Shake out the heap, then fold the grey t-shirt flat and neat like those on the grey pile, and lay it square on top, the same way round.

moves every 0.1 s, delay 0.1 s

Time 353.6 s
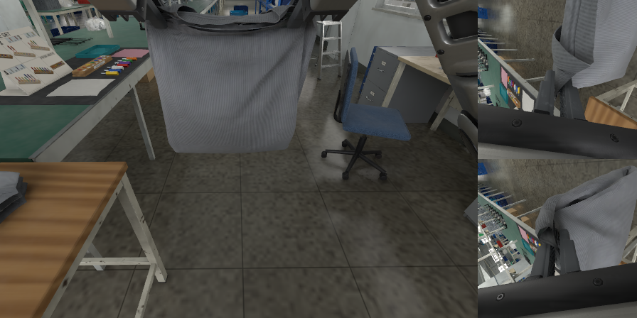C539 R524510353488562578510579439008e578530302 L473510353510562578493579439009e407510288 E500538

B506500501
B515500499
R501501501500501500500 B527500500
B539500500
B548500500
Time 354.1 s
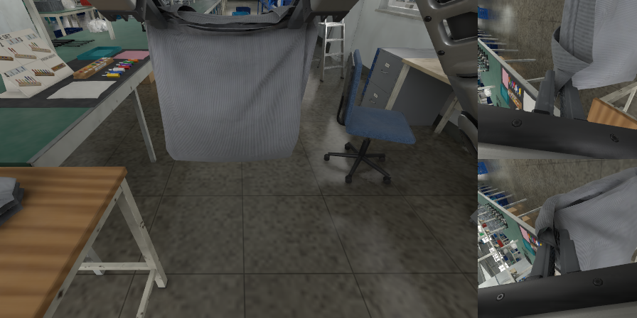C538 R524510353488561578509579439008e579530302 L473510353510561578492579439009e407510289 E500538

B556500500
B561500501
B565500501
B567500500
B567500500
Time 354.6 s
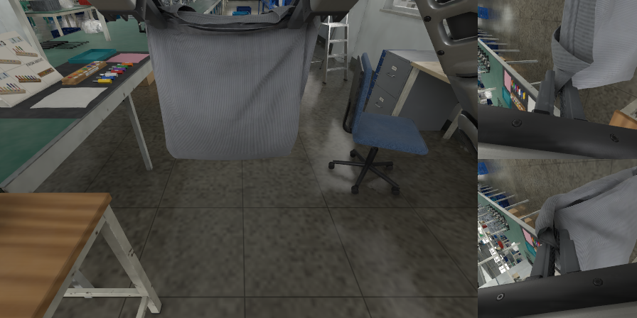C539 R524510353488561578509579439008e578530302 L473510353510562578492579439009e407510288 E500538

B565500500
R500499500 B560500500
B554500500
B547500500
B538500500
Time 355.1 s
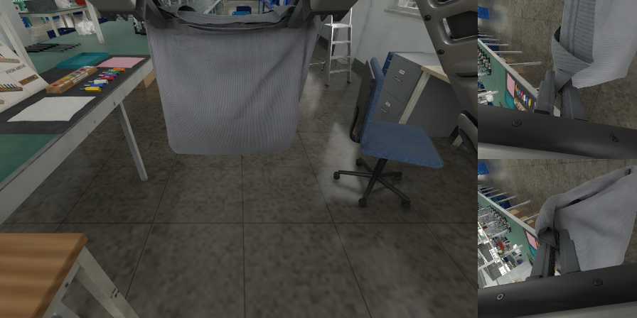C539 R524510354488562578509579439008e578530302 L473510353510562578492579439009e407510288 E500538

B527500500
B516500500
B506500501
B502500506
B502500515
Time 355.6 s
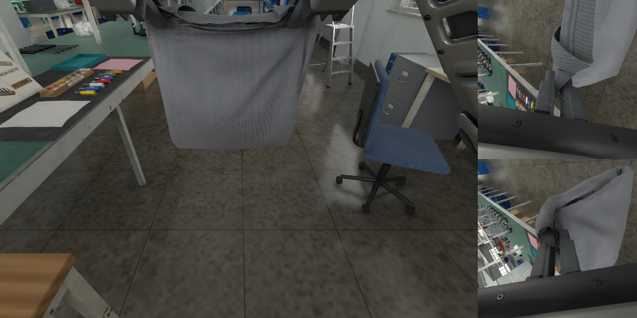C539 R524510353488561578509579439008e578530302 L473510353510562578492579439009e407510288 E500538

L500500500 B505500525
R499501501 L499501500 B508500534
L499500500 B510500543
R498500500 B512500551
L499500500 B513501558
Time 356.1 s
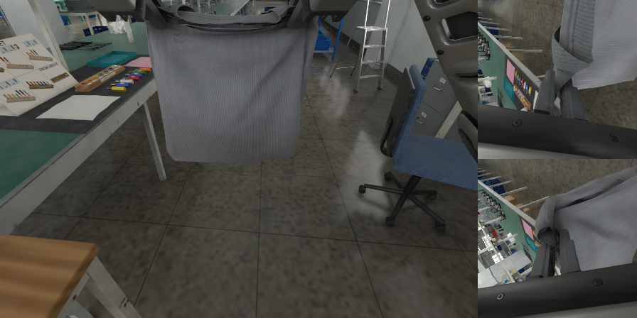C539 R524510353488561578509579439008e578530302 L472510353510562578492579439009e407510288 E500538

L499500500 B514501565
L498500500500499500500 B515501570
B516501575
R500500500500499500500 B517501578
B518501581
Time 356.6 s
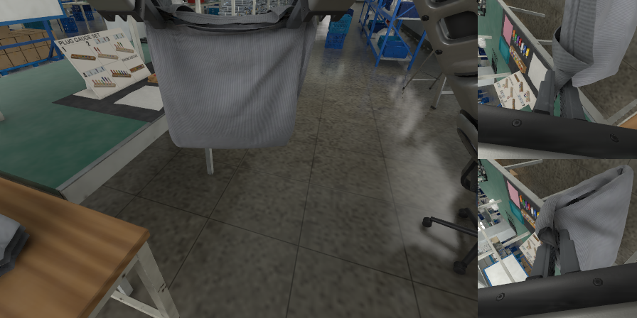C539 R523510353488562578509579439008e578530302 L472510353510562578493579439009e407510288 E500538

B518501582
B518502582
B517502581
B517501580
B516501576
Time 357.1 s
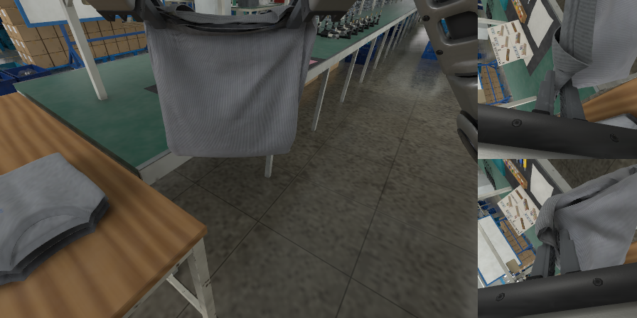C539 R523510354488562578509579439008e578530302 L472510353510562578493579439009e407510288 E500538

B516501572
B514501566
B513501560
L501499499 B511501553
B510500546
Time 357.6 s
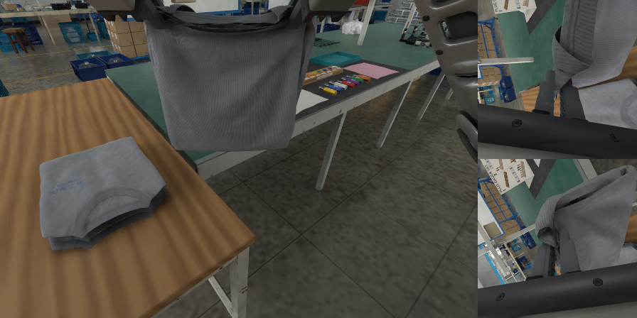C539 R523510354488562578509579439008e578530302 L472510353510562578493579439009e407510288 E500538

R501499500 B508500537
B506500528
L501500500 B504500518
R501500499 B502500509
R502500499 L502500500
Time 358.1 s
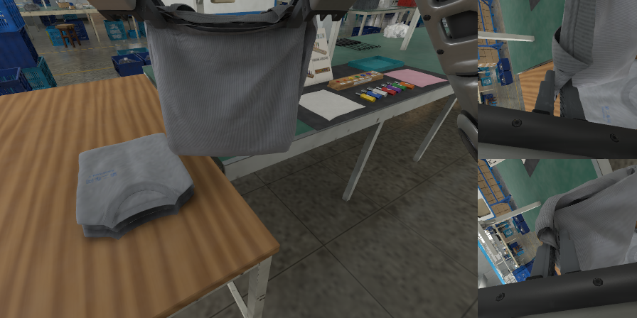C539 R524510354488562578509579439008e578530302 L472510353510562578493579439009e407510288 E500538

B500500501
B501500503
B501500505
B502500507
B502500508
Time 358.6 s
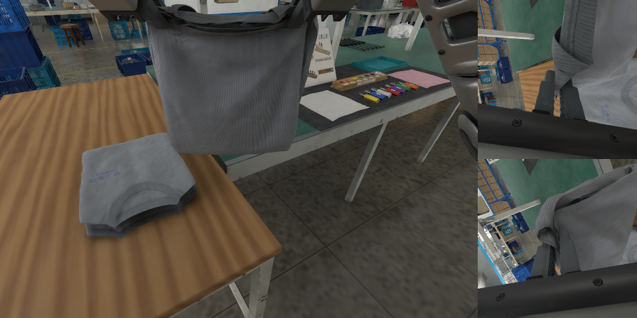C539 R524510353488562578509579439008e579530302 L473510353510562578493579439009e407510289 E500538

B502500509
B502500510
B502500512
B503500513
B503500514
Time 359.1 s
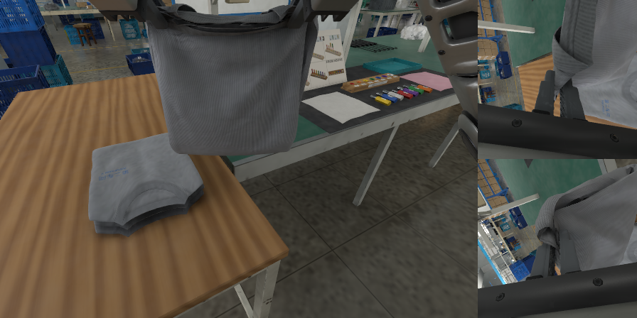C539 R524510353488562578509579439008e579530302 L473510353510562578493579439009e407510289 E500538

B503500515
B503500516
B504500516
B504500517
B504500517
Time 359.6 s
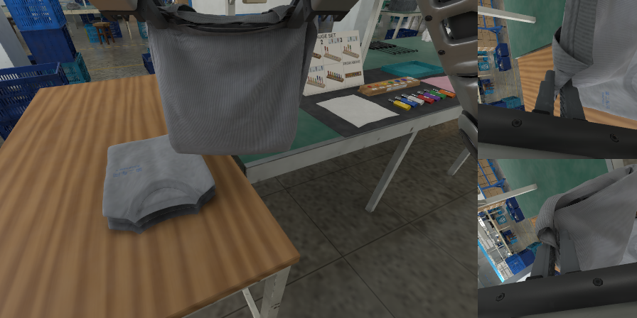C539 R524510353488562578509579439008e579530302 L473510353510562578493579439009e407510288 E500538

B504500518
B504500518
B504500518
B504500517
B504500517
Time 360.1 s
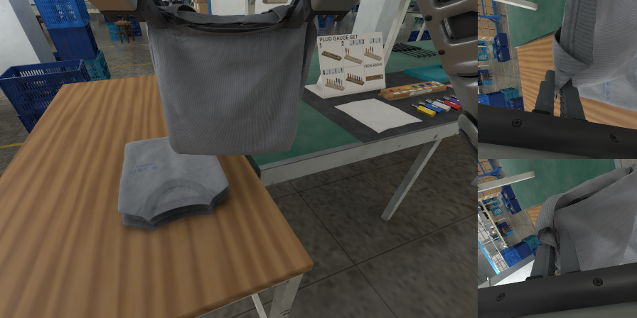C539 R524510353488562578509579439008e579530302 L473510353510562578493579439009e407510289 E500538

B503500517
B503500517
B503500516
B504500515
B504500515
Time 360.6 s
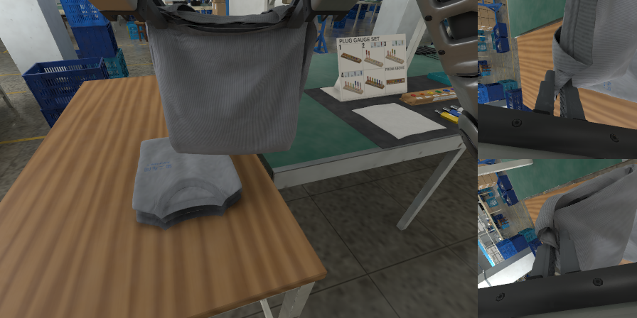C539 R524510353488562578509579439008e579530302 L473510353510562578493579439009e407510289 E500538

B503500514
B502500512
B502500511
B502500510
B502500508
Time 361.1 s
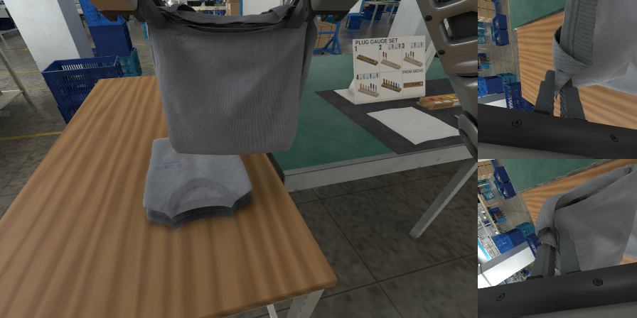C539 R524510353488562578509579439008e579530302 L473510353510562578493579439009e407510289 E500538

B502500506
B501500505
B501500504
B501500503
hold
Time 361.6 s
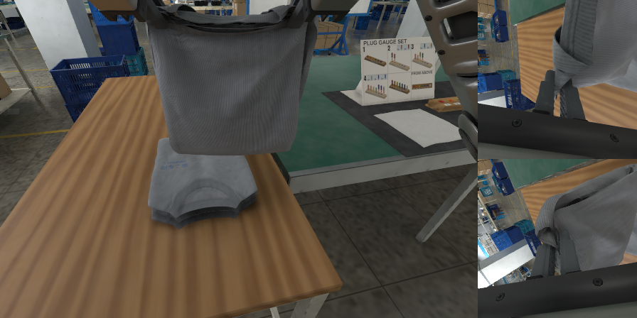C539 R524510353488562578509579439008e579530302 L473510353510562578493579439009e407510289 E500538

hold
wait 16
B500500502
B500500513
B500500530
R498500500 L498500500 B500500546
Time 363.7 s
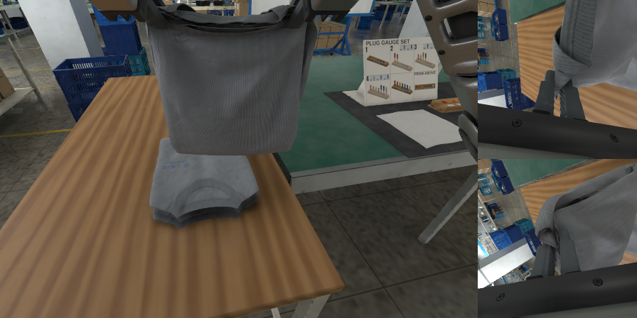C539 R524510353487562578509579439008e577530303 L473510353509562578492579439009e406510287 E500538

B500500552
B500500547
B500500531
B500500512
R502500500 L502500500
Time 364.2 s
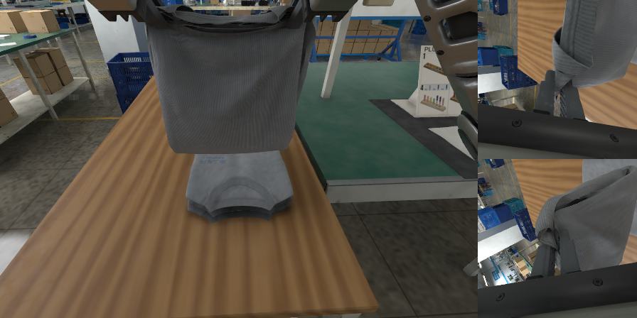C539 R524510353488562578509579439008e579530302 L472510353510562578493579439009e407510288 E500538

hold
hold
hold
hold
R500497500 L500497500
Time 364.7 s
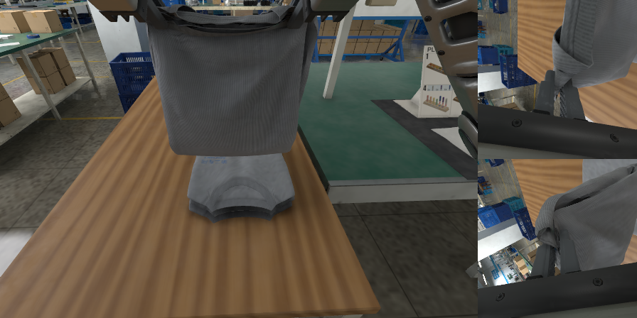C539 R524510354488562578509579439008e579530302 L473510353510562578493579439009e407510289 E500538

R500491500e500491500 L500490500e500491500
R500482500e500482500 L500482500e500482500
R500475499e500476500 L500475499e500477500
R500474499e499475500 L500475499e501476500
R500476500e499477500 L500476500e501477500
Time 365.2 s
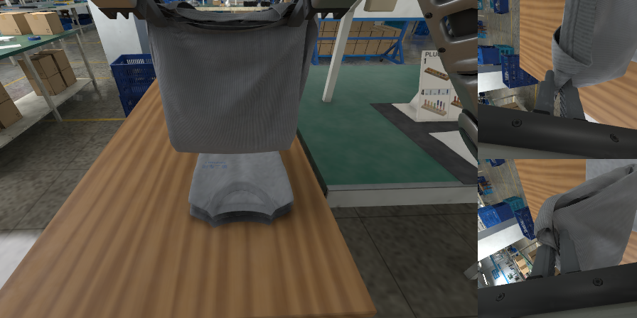C539 R524509354488562578509579439008e578529302 L473509353510562578493579439009e408510289 E500538

R500479500e500479500 L500479500e500479500
R500482500e501481500 L500482500e499481500
R500488500e502486500 L500488500e498485500
hold
hold
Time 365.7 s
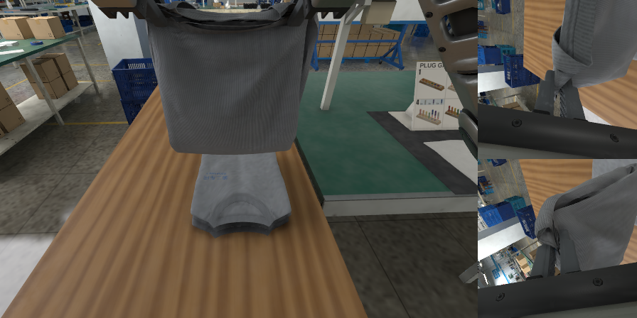C539 R524510354488561578509579439008e579530302 L473510353510562578493579439009e407510289 E500538

hold
hold
hold
hold
hold
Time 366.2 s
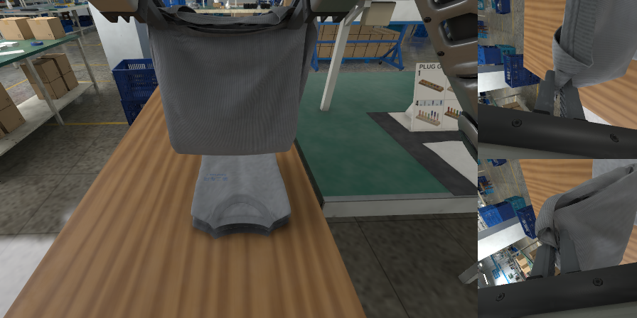C539 R524510354488562578509579439008e579530302 L473510353510562578493579439009e407510289 E500538

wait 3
R500500503 L500500503
R501501506501500500500e506496498 L501501506501500500500
R502502511502500500500e509494497 L502502510502500500500
R503501514502500500500e509498497 L502502513502500500500
R502501514503499501500 L502502515503500499500
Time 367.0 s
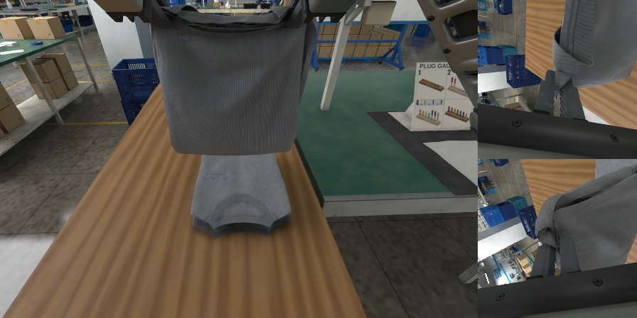C539 R524510358488560579509580441008e581528301 L473510357510560579492580440009e409510290 E500538

R502502515 L501502515
R503502515502500500500 L502502514503499500500
R503502515503500500500 L502502514503499500500
R502502514503500500500 L502502514
R502502515503500500500 L502502514502500499500
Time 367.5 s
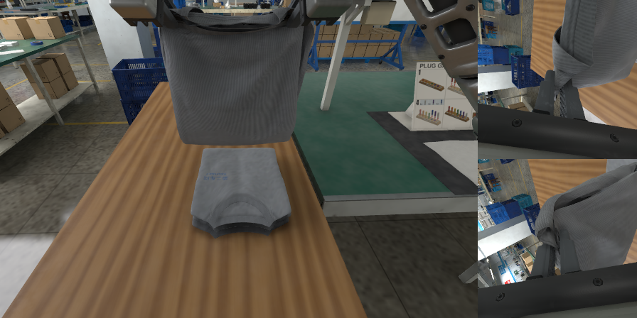C539 R526511366487556581509583444008e582530301 L474511365509557582493582444009e411512292 E500538

R502502515 L502502514503500500500
R502502515502500500500 L502502515503500500500
R502502514503499501500 L502502514503500500500
R502502514503499500500 L502502514503500499500
R503502515503500500500e496507501 L502502514
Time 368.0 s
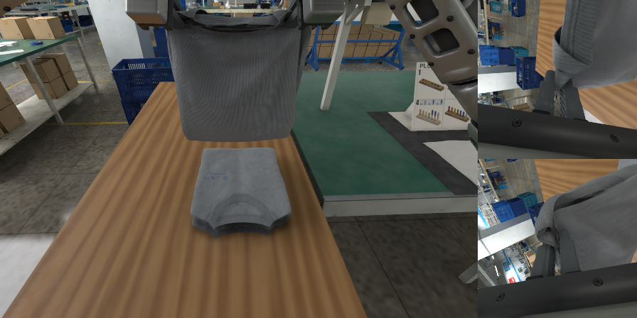C539 R527513374486553584509585448008e582531301 L475513373510552585494585448009e413514294 E500538

R502502515503500500500 L502502514502500500500
R502502515 L502502514503499500500
R502502514503500500500 L502502514503499500500
R502501514503500501500 L502502515503500499500
R502502515503500501500 L502502514503500499500
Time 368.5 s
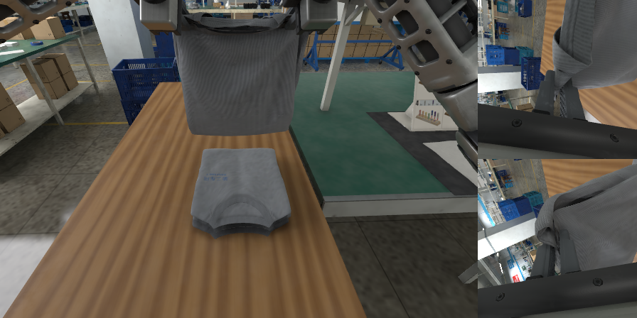C539 R528515382486549586508587452008e580534302 L477514381510549587495587451009e416516296 E500538

R502502515 L502502514503500500500
R502502514502499500500 L502502514
R503502514503499500500 L502502514502500500500
R503502515503500500500 L502502514503500499500
R502502515503500500500 L502502514503500499500e506500503
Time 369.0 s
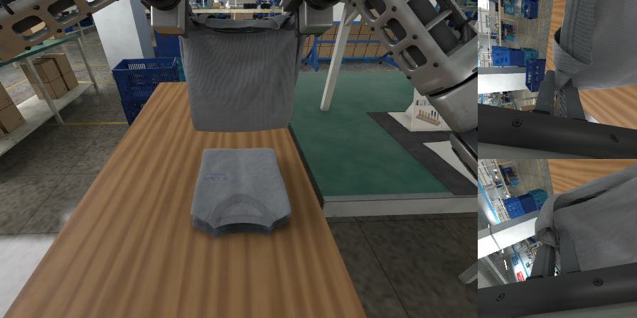C539 R529516390485545588508589455008e579535302 L478516388510545589495589455009e420518298 E500538

R501501514503500500500 L502502514503500500500
R502502514503500500500 L503501514503499500500
R503502514 L502502514
R502502512502500501500 L502501511502500499500
R501501508 L501501508
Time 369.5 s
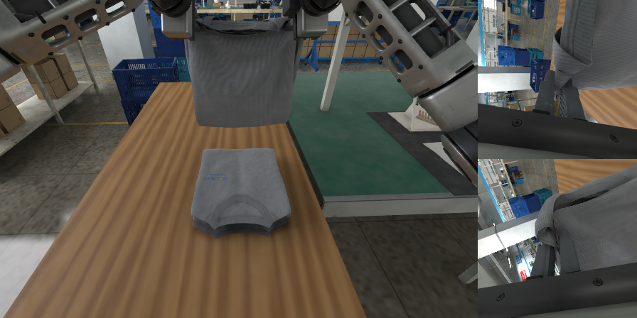C539 R530517398484542590507591459008e577535302 L479517396510541591496591459009e424519299 E500538

L500501504501500500500
R500499501
hold
hold
hold
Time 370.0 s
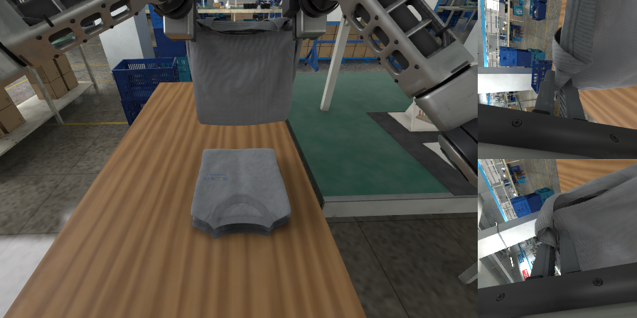C539 R530517399484541590507591459008e576535303 L479517397510541591496591459009e425519300 E500538

hold
hold
hold
hold
hold
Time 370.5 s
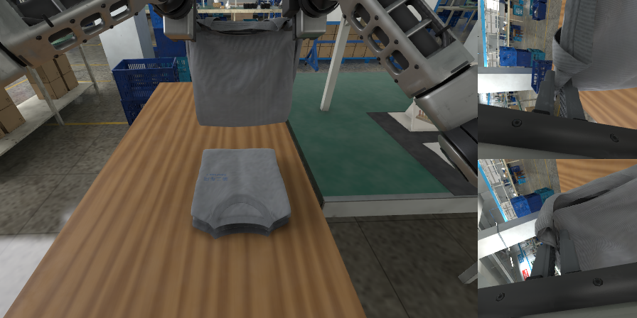C539 R530517399484541590507591459008e576535303 L479517397510541591496591459009e425519300 E500538

hold
hold
R500501503 L499500503
R499503506501500500500 L499502506501500500500
R498505509 L499505509
R498507512501499500500 L498507512
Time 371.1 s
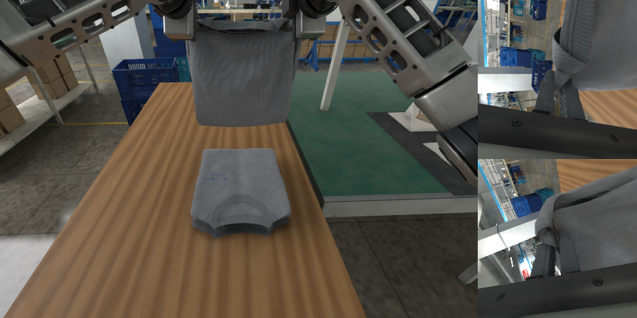C539 R530518400484541590507591460008e575535303 L479518399510540591496592460009e426520300 E500538

R498507513 L497507513501500500500
R498507512502500500500 L497508512
R498507511 L498508511501500499500
R498509511 L498508511
R499509511501500500500 L498508511501500500500
